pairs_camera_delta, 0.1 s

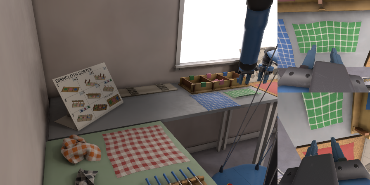R 935 -89 1640, -3 90 43, -34 -41 85, 40. L 778 -76 1605, -3 91 40, 99 -3 12, 43. Base. Camera 629, 0 -93 -38

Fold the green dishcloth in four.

R: position x=+7 y=-5 z=+5 rotation rx=-1.5 ry=+0.2 rz=-0.5 | L: position x=+5 y=-1 z=+3 rotation rx=-1.0 ry=-6.1 rz=-3.6 grip=+3 | base forward=+0 left=+0 turn_left=+0.0
